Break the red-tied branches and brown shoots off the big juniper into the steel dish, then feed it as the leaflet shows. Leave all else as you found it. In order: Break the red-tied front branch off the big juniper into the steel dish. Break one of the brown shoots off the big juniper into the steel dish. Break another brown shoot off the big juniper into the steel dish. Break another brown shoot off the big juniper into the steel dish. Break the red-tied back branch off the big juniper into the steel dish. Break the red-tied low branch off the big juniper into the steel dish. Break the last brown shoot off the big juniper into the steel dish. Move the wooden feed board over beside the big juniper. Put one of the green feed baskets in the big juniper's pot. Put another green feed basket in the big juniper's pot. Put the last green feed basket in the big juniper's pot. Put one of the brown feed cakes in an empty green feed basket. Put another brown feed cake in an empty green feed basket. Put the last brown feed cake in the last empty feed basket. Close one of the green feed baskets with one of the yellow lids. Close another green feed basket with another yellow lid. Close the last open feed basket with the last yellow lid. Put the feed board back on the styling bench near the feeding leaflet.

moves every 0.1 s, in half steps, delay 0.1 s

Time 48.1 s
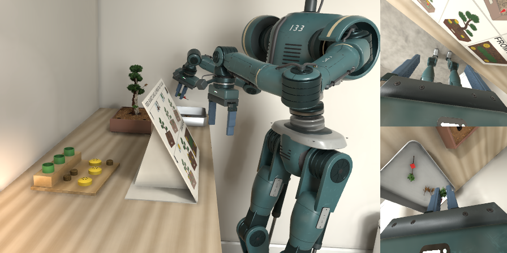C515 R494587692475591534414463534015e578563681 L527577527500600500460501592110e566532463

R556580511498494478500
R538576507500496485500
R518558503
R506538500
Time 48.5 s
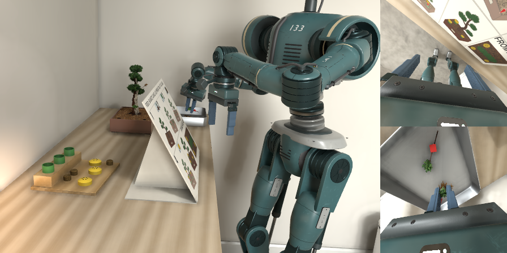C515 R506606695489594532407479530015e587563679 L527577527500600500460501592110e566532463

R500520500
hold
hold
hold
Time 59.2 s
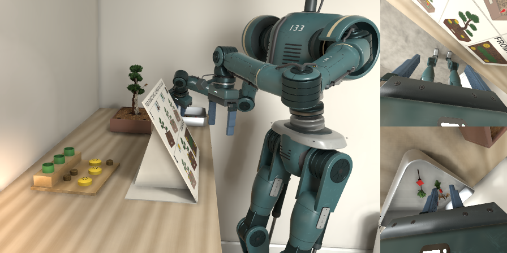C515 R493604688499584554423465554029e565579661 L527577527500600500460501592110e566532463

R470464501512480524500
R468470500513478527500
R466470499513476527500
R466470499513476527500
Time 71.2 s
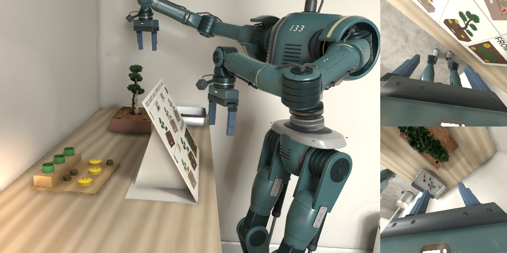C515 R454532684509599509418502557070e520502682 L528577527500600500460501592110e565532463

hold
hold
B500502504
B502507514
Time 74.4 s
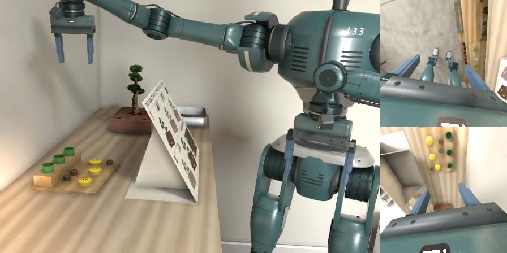C515 R421532523501599513400502497070e474502561 L573577441501600500413501550110e642532413

R515558521488504502500
R519578527484506502500
R524592533482508502500
R521594528482508502500
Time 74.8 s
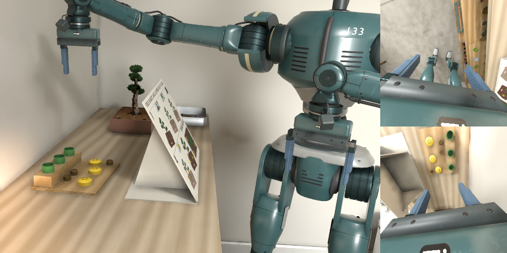C515 R423543526500600505400500499070e477507572 L573577441501600500413501550110e642532412

R509594514484506502500
R494592498484506502500
R474590479487506501500
R462588466489506500500
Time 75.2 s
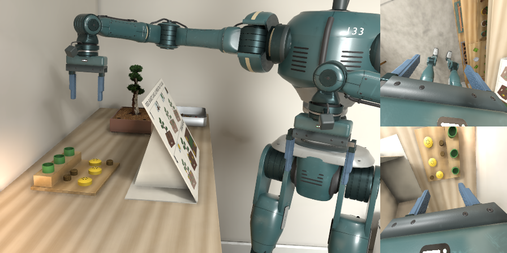C515 R425564529499600492400499505070e482511581 L573577441500600500413501550110e642532412

R455588456491504501500
R455586456491504501500
R454584458491504501500
R457578462490504503500e473514427
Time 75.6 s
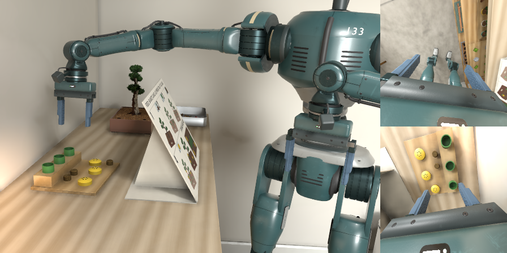C515 R416583520499599486400500508070e476513568 L573577441501600500413501550110e642532412

R468562468493502502500
R477540478495502502500
R489520489
R495506496
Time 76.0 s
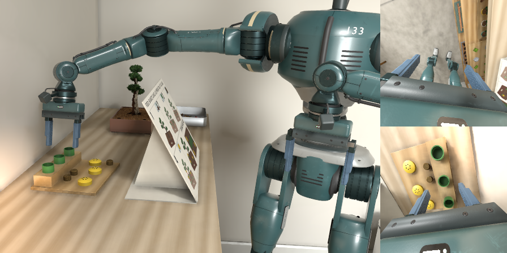C515 R410594515498598481401500510070e474515559 L573577441501600500413501550110e642532413

hold
hold
hold
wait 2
R500508500
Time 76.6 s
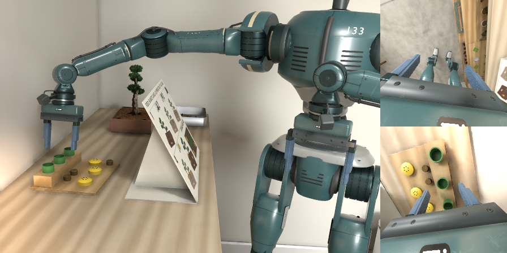C515 R410595514498598481401500510070e474516558 L573577441501600500413501550110e642532413

R502520501
R502536501
R500546500
R501546498
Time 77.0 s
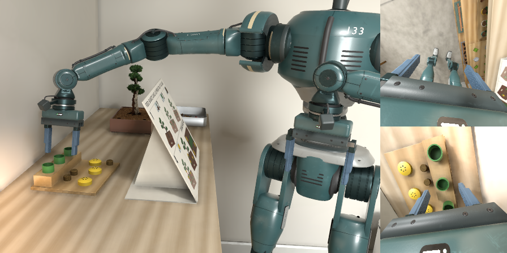C515 R410600514498598481401500510070e473518557 L573577441501600500413501550110e642532413

R501542498
R500530500
R500520500
hold
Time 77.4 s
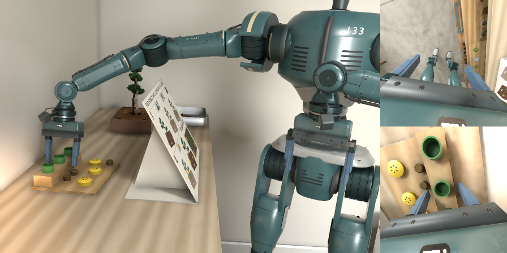C515 R410608514498598481401500510070e473522553 L573577441501600500413501550110e642532413

hold
R500500500
R500500500500500500460
R500500500500500500460
R500500500500500500460
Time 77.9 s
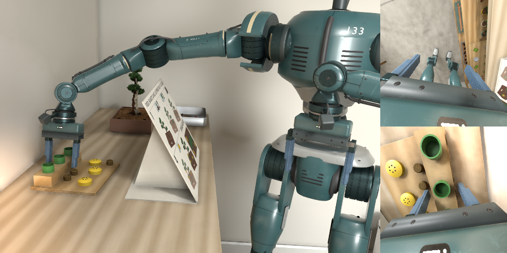C515 R410608514498598481401500510060e474523553 L573577441501600500413501550110e642532413

R500500500500500500460
R500500500500500500460
R500500500500500500490
R500500500500500500490
R500500500500500500490
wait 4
R500498500
R500494500
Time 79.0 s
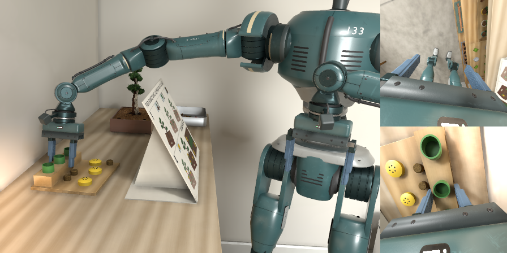C515 R410608514498598481401500510050e474523553 L573577441501600500413501550110e642532413

R500488500
R500484500
R502484501
R502486501
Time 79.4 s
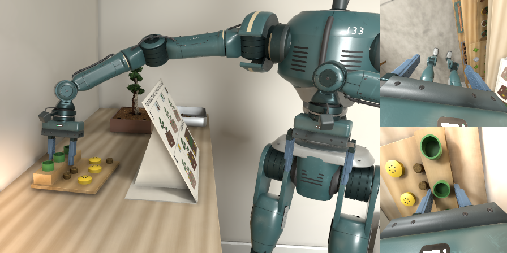C515 R410606514497598481401499510050e473522553 L573577441501600500413501550110e642532413

R500484500
R500482500
R501486498
R502492501
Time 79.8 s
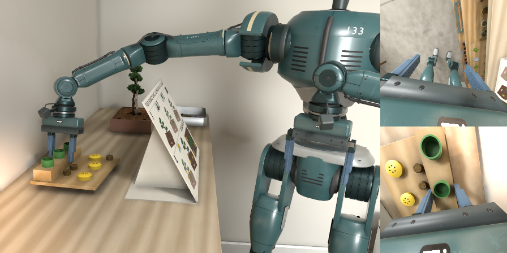C515 R410604514497598481401499510050e473520555 L573577441501600500413501550110e642532413

hold
hold
hold
B498499499
B492495498
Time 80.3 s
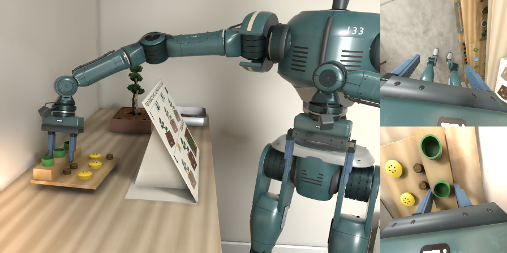C515 R410603514498598481401499510050e473520555 L573577441501600500413501550110e642532413

B481488495
B470480492
B460474489
B452470487
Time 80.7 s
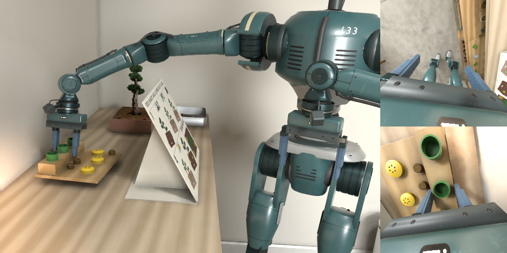C515 R409603532497598481401499512050e474520571 L571577454501600500414500551110e639532425

B447467486
B445466485
B446466485
R501498498 B449468486
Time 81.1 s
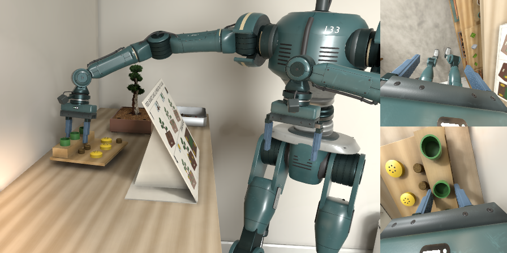C515 R409603567496598481401499517050e475520603 L567577483501600500416501555110e634532450

B455472488
B464477490
B474483492
B484490495
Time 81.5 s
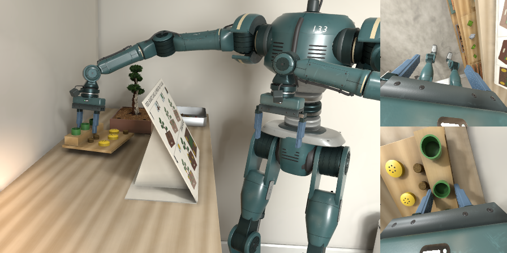C515 R410603590496598481402499519050e476520623 L565577502501600499418501557110e631532465

hold
hold
hold
hold
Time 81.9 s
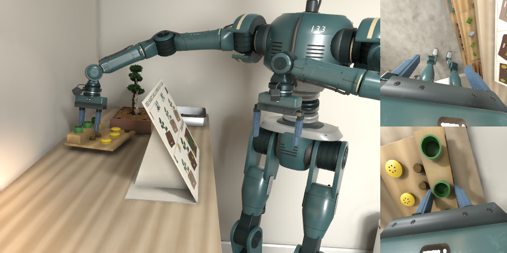C515 R410603593496598482402499520050e477520628 L565577504501600500418501558110e631532470

hold
hold
hold
R501500503
R500504504
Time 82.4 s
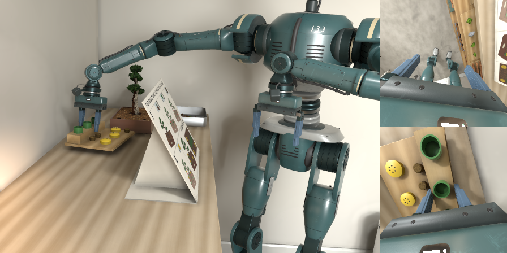C515 R410603594496598481402499520050e477520628 L565577504501600500418501558110e631532470

R501510509
R501514509
R502514507
R501512503
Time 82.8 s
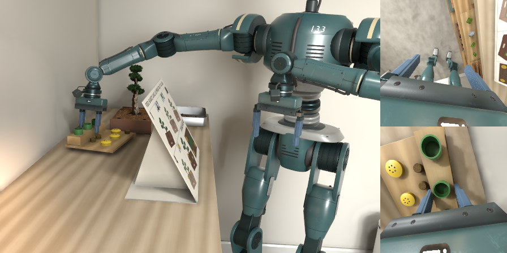C515 R410606595496598481402500520050e477521628 L565577504501600500418501558110e631532470

R502508501
R500504500
hold
R500502500500500500514
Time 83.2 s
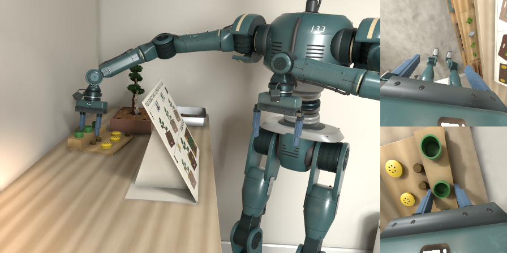C515 R410608596496598481402500520050e477523627 L565577504501600500418501558110e631532470

hold
hold
hold
hold
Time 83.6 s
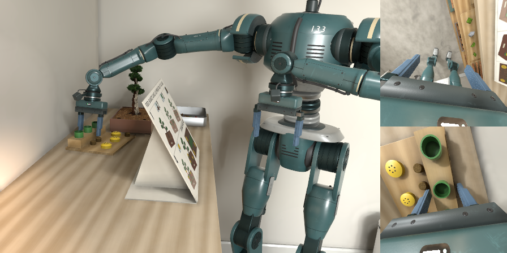C515 R410608595496598481402500520064e477523627 L565577504500600500418501558110e631532470

hold
hold
hold
R500498500
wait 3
R500488500
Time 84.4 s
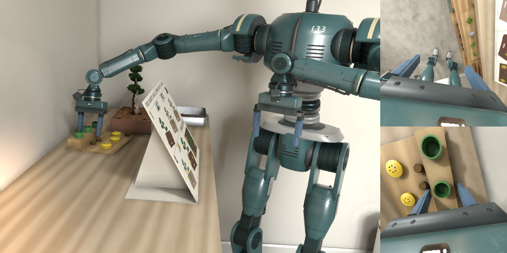C515 R410608595496598481402500520064e477523627 L565577504501600500418501558110e631532470

R501472498
R500454496497502501500
R498444488495506502480
R495452474490514504500
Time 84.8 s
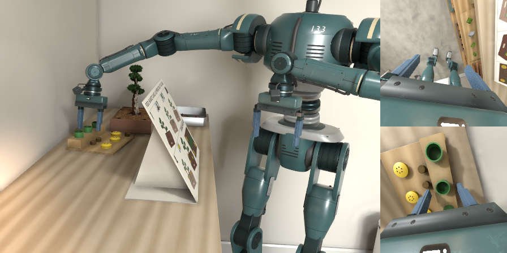C515 R410601595495598480402499521064e477520630 L565577504501600500418501558110e631532470

R492468460483520506500
R490482449477524508500
R488486448475526509500
R491488447475528509500
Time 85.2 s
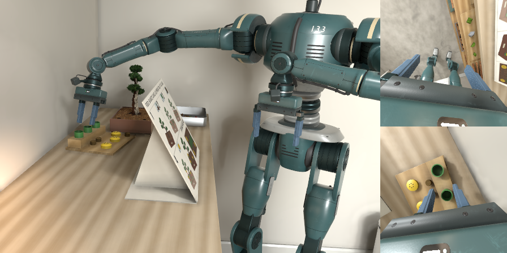C515 R408595586487594469406498535044e478517634 L565577504501600500418501558110e631532470

R489488451477526510500
R492490460482520508500
R495494474487514506500
R497496486
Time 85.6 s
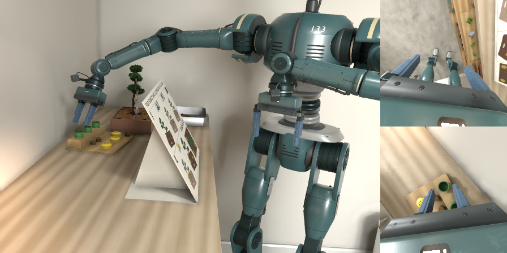C515 R407593577475588459414500551044e479517637 L565577504501600500418501558110e631532470

R500500496497502501500
hold
hold
hold
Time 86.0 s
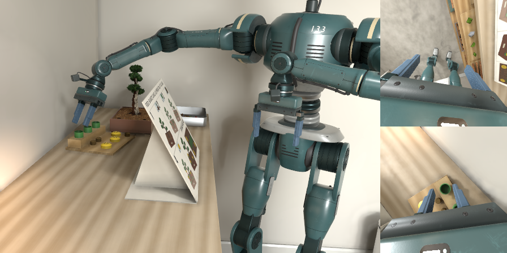C515 R407593576474587458415500552044e479517637 L565577504501600500418501558110e631532470

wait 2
R496506499
R493512495
R491522490
R489530489
R492532493e491510473
